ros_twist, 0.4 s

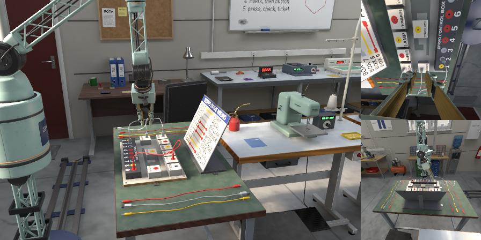R 643 150 980, 8 41 -91, -99 16 -1, 31. Base. Camera 489 -1459 1556, 20 92 -34, 98 -21 0

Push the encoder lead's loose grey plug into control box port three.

twist: {linear: {x: -0.057, y: 0.079, z: 0.057}, angular: {x: -0.39, y: 0.08, z: -0.61}}
gripper: {position: 0.031}
cmd_vel: {linear: {x: 0.000, y: 0.000}, angular: {z: 0.000}}
